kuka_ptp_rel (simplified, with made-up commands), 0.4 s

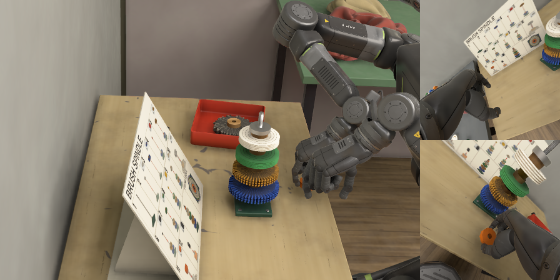R joints 115 2 -109 128 -119 89 -51, 350 46 48, 0 0 -100, 100 2 0, 23, tips 15 21 124, 14 72 125, 7 44 64, -10 41 57, -21 40 52. L joints 68 87 -23 127 87 -90 38, 395 365 241, 0 -1 -100, -100 0 0, 36, tips 15 -12 124, 15 -81 125, 6 -44 74, -10 -40 66, -22 -39 59. Torso joints 174. Base. Camera 724 1479 1027, -7 -85 -51, -100 5 6

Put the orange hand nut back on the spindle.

R: PTP_REL {A1 8.54, A2 7.69, A3 10.80, A4 -0.96, A5 10.95, A6 -3.67, A7 -18.23}
R: GRIP(7.5)
R: SET_middle({middle_x 0.0, middle_y 0.6, middle_z -1.1})
R: SET_ring({ring_x -0.7, ring_y 2.2, ring_z -1.8})
L: GRIP(35.4)
